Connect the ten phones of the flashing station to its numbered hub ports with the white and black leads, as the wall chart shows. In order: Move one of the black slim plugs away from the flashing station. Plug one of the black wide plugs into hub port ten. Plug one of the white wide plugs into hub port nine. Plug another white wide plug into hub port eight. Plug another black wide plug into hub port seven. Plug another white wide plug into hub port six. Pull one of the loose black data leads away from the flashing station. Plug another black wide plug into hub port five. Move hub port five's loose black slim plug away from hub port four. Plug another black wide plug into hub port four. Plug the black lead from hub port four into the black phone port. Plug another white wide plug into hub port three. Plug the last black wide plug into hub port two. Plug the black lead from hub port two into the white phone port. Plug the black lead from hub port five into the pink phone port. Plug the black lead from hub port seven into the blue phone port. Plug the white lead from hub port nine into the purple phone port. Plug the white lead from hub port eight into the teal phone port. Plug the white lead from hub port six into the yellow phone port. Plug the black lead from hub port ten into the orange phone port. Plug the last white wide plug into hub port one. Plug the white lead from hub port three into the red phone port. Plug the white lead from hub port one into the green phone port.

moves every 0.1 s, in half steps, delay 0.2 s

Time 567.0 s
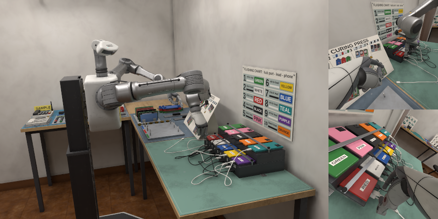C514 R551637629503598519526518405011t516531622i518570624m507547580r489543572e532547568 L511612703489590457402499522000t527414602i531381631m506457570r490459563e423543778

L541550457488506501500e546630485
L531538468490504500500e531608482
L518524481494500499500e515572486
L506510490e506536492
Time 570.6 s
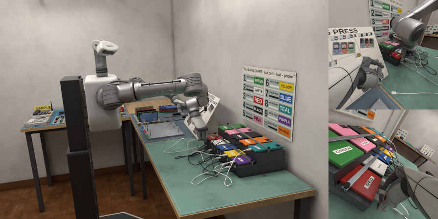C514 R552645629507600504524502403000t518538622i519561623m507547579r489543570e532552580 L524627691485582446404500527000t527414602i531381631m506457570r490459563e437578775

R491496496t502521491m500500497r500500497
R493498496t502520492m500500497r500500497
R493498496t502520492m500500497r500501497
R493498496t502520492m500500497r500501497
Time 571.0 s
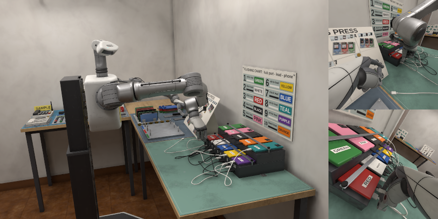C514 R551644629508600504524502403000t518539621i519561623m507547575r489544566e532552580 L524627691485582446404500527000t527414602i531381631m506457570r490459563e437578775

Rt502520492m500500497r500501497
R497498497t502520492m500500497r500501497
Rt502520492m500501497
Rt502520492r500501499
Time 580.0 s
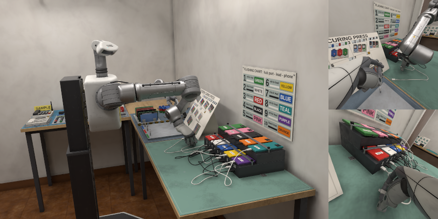C514 R535657644517598514556502417003t518537622i519563624m507549568r489546560e530558594 L506616709484582446404500528000t527414602i531381631m506457570r490459563e414601774

Rt499493501i499508500m500499506r500498506
Rt499496501i499505500m500500506r500498508
Rt500499501i500501501m500500507r500498507
Rm500500506r500499505
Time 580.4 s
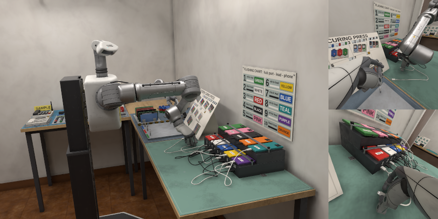C514 R535657644517598514556502417010t517532621i518569623m507548571r489545563e530558594 L506616709484582446404500528000t527414602i531381631m506457570r490459563e414601774

Rt500501500i500499500m500499505r500500503
Rm500500502
Rm500500501
R500492498m500500501
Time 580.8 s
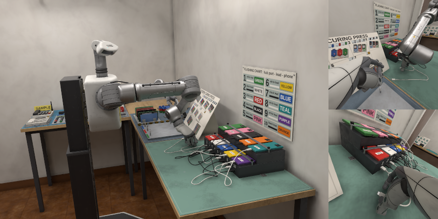C514 R535657644517598514556502417012t516531622i518570624m507547579r489543570e530558594 L506616709484582446404500528000t527414602i531381631m506457570r490459563e414601774

R497484497
R494470493
R488460491499500502500
R475462481496500507500
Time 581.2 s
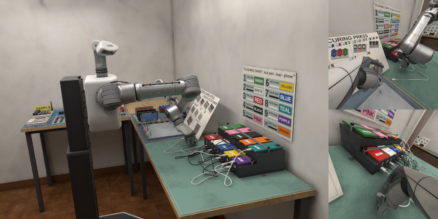C514 R535655644517598514556502417011t517532622i518570624m507547580r489544571e530557593 L506616709484582446404500528000t527414602i531381631m506457570r490459563e414601774

R465472473496500509500
R467480475496502507500
R475486481496502507500
R486492491
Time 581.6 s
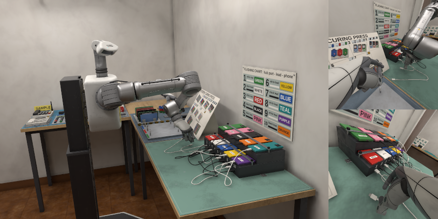C514 R530648640514598512556502417011t517532622i518570624m507547580r489544571e530551590 L505616709484582446404500528000t527414602i531381631m506457570r490459563e414601774

hold
hold
hold
R503514503500504500500t500502500i500499500
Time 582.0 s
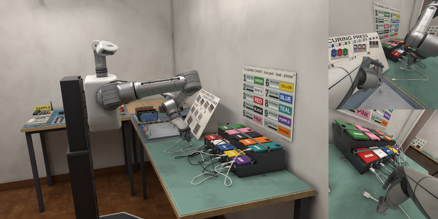C514 R527646638510599510555502417011t517532622i518570624m507547580r489544571e531550589 L506616709484582446404500528000t527414602i531381631m506457570r490459563e414601774

R507532511500508500500
R510546518500510500500t500508498i501492497m500500498r500500499
R510550518502512500500t500502500i500497500m499500500r500500501
R505540511t500505499i500495499m500500499r500500499
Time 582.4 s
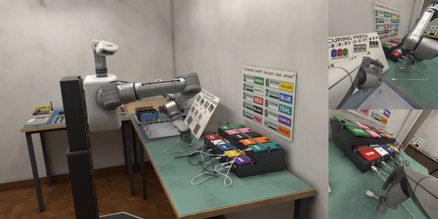C514 R528651640511599509552502415009t517533622i518569624m507547580r489544571e530553591 L505616709484582446404500528000t527414602i531381631m506457570r490459563e414601774

R500524502t500498501i500502502m500500501r500500501
R499510496
R499508496500500500500t499497501i499503502
Rt499496501
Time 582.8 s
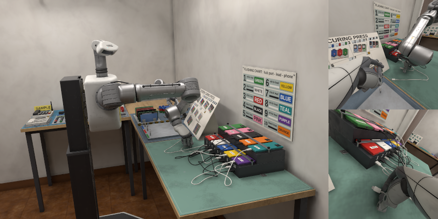C514 R530658642511599509548502412002t518537621i519564622m507547579r489544571e530560594 L505616709484582446404500528000t527414602i531381631m506457570r490459563e414601774

Rt499496502i498505503
R498506499t499498502i499503503
R498498499t500502502i500499503
R497490497t500502501i500498502
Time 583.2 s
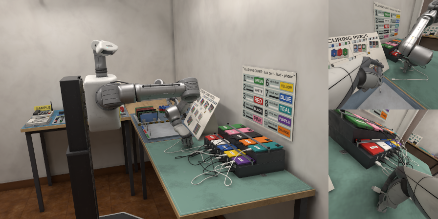C514 R530658642512599509548502412003t517536621i519564622m507547580r489544572e530560594 L505616709484582446404500528000t527414602i531381631m506457570r490459563e414601774

Rt501504500i500497501
R500496498t501505500i501495500
Rt501505500i501495500
Rt501505500i501495500
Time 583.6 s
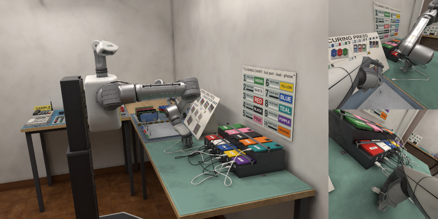C514 R529657642511599509548502412000t518538622i519563624m507547580r489544572e530560594 L506616709484582446404500528000t527414602i531381631m506457570r490459563e414601774

R498500499t500501499i500498499
Rt500505498i500495497m500500499r500500499
R500502498t501508497i501492496m500500497r500500497
R499500496t501510497i502491496m500500496
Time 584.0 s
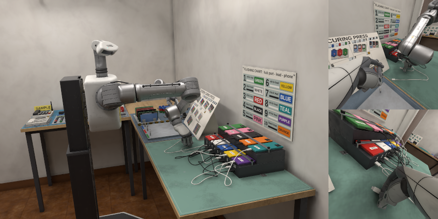C514 R529657642511599509548502412000t518542623i520559624m507547580r489544572e530560594 L505616709484582446404500528000t527414602i531381631m506457570r490459563e414601774

R499490496t501506498i501494497r500500497
R500480498m500500497r500500497
R498466499m500500497r500500497
R497452497t500506498i501493497m500500497r500500497
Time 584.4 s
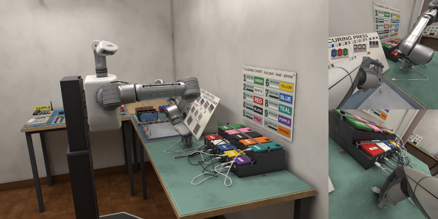C514 R530657642511599509548502412000t518543622i520558624m507547576r489544568e530559594 L505616709484582446404500528000t527414602i531381631m506457570r490459563e414601774

R500432492500504500500t501507497m500500497r500501497
R505422478502510501500t500506498i501494497m500501498e502444467
R518436444507528503500e507458433
R534460416511544504500t501507497i502493496m500501499r500501499e508476404
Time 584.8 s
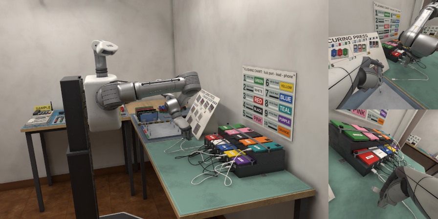C514 R530644641511599509546503411000t518543622i519558624m507547572r489544564e530552592 L505616709484582446404500528000t527414602i531381631m506457570r490459563e414601774

R554494425511540504500t500506498i501494497
R566516458507526503500
R556522487502512501500m500499501r500500501
R535518502500504500500
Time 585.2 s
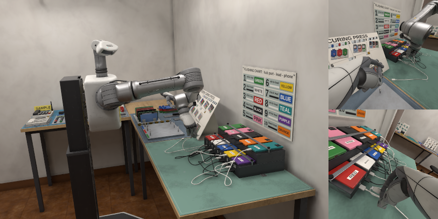C514 R539638627512598513522511403000t518543622i520558624m507548571r489545563e532546574 L506616708484583446404500528000t527414602i531381631m506457570r490459563e414601774

R515508503
R504500499
hold
hold
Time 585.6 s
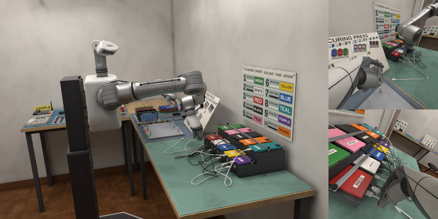C514 R546642628512598513518511402000t518543623i519558624m507547572r489545564e532549573 L506616709484582446404500528000t527414602i531381631m506457570r490459563e413601774

hold
hold
R497500497509500504500
R499500494518500508500
R498500492525500511500
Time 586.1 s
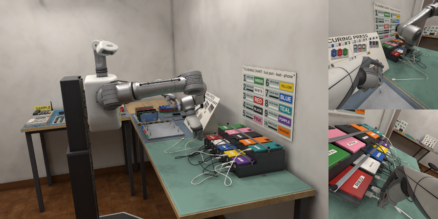C514 R546642628512598513518511402000t518543623i519558624m507547572r489545564e532549573 L506616709484582446404500528000t527414602i531381631m506457570r490459563e413601774

R498502492530500513500
R498502492532498513500
R500502492532498513500
R501500494529498512500
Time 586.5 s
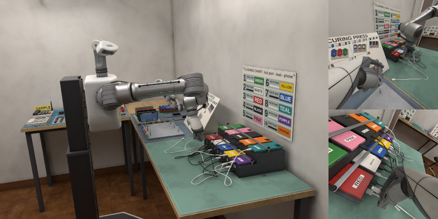C514 R546642628505595530517528406000t518543623i519558624m507547572r489545564e532550562 L506616708484582446404500528000t527414602i531381631m506457570r490459563e413601774

R503500495527498512500
R503502495527496512500
R503502495527496510500
R503502495525498509500
